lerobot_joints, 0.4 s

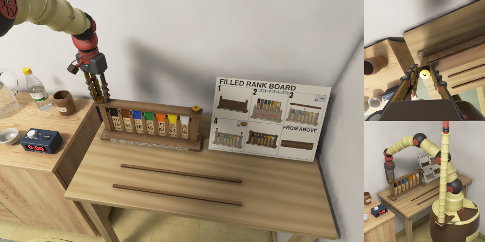R joints -8 28 29 67 0 55 27, 706 102 988, 0 0 -100, -33 -95 0, 36. Torso joints 253. Base. Camera 21 -310 1605, 69 10 -72, 15 -99 0
{"j1.pos": -8.5, "j2.pos": 28.3, "j3.pos": 29.2, "j4.pos": 67.1, "j5.pos": 0.2, "j6.pos": 55.4, "j7.pos": 27.4, "grip.pos": 27, "t1.pos": 252.7, "forward.pos": 0.0, "left.pos": 0.0, "turn_left.pos": 0.0}

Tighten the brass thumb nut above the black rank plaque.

{"j1.pos": -9.0, "j2.pos": 28.5, "j3.pos": 28.9, "j4.pos": 67.1, "j5.pos": 0.0, "j6.pos": 55.6, "j7.pos": -21.1, "grip.pos": 27, "t1.pos": 252.7, "forward.pos": -0.1, "left.pos": -0.2, "turn_left.pos": 0.0}
